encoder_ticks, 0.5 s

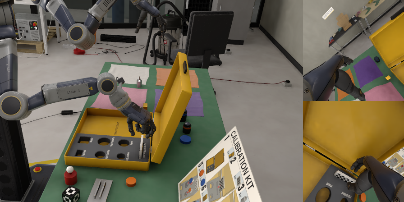R joints 53 36 -68 84 20 -61 21, 574 -259 112, 3 0 -100, 100 -5 3, 39, tips 15 20 124, 24 74 125, 6 74 125, -10 41 66, -22 39 59. L joints -36 66 40 91 -39 -101 -21, 575 141 379, 0 0 -100, -100 0 0, 96, tips 15 12 123, 21 -106 124, 4 -106 125, -13 -107 122, -28 -104 102. Torso joints 684. Base. Camera 622 -1152 771, -1 87 -50, 100 5 6
2646,2463,1276,3005,2280,1350,2289,39,15,20,124,24,74,125,6,74,125,-10,41,66,-22,39,59,1637,2798,2505,3087,1607,897,1811,96,15,12,123,21,-106,124,4,-106,125,-13,-107,122,-28,-104,102,684,0,0,2048

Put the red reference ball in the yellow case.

2905,2365,1214,3167,2316,1283,2118,51,15,13,124,24,81,125,6,81,125,-10,41,65,-22,39,59,1637,2797,2505,3086,1608,898,1811,96,15,12,123,21,-106,124,4,-106,125,-13,-107,122,-28,-104,102,684,0,0,2048
